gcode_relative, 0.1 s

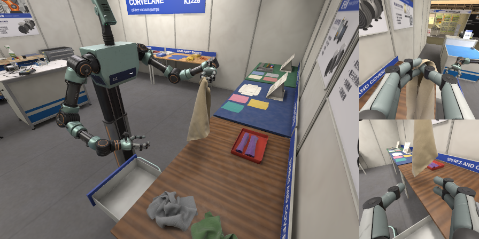R 452 -191 1076, 46 87 -21, 89 -46 0, 59, tips 0 -39 146, 12 37 147, -12 38 146. L 671 167 1389, 25 -95 -17, -97 -26 0, 0, tips 0 7 145, 12 -2 146, -12 -3 146. Base. Camera 1044 -703 1716, -46 70 -55, 84 54 -2

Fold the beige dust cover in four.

T1 G91 G1 X0.0 Y0.0 Z0.0 A0.0 B0.0 C0.0 S59.3
T2 G91 G1 X-5.8 Y-0.6 Z0.6
M100 (base) 5.6 0.8 0.0
